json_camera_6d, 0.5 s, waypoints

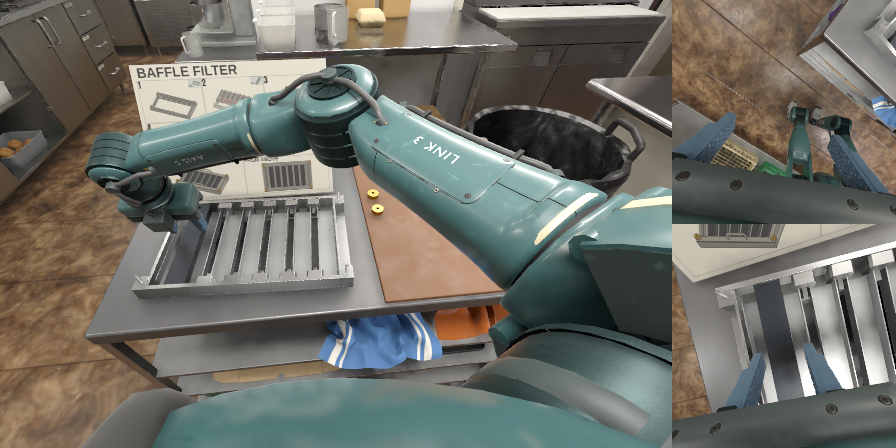R -289 4 583, -3 41 91, 100 -5 5, 46. L -394 141 214, -1 70 72, 87 -36 35, 110. Base. Head -30 46. Camera 491, 0 -69 -72
{"right": {"position": [-0.289, 0.004, 0.583], "rotation": [-0.062, -0.913, 0.404, 0.998, -0.046, 0.049], "gripper": 0.046}, "left": {"position": [-0.394, 0.141, 0.214], "rotation": [-0.501, -0.624, 0.600, 0.865, -0.356, 0.353], "gripper": 0.110}, "base": [0.000, 0.000, 0.000], "head": [-0.525, 0.804]}

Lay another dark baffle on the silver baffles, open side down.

{"right": {"position": [-0.111, -0.063, 0.629], "rotation": [-0.080, -0.913, 0.400, 0.996, -0.063, 0.057], "gripper": 0.046}, "left": {"position": [-0.394, 0.141, 0.214], "rotation": [-0.501, -0.624, 0.600, 0.865, -0.356, 0.353], "gripper": 0.110}, "base": [0.000, 0.000, 0.000], "head": [-0.524, 0.804]}
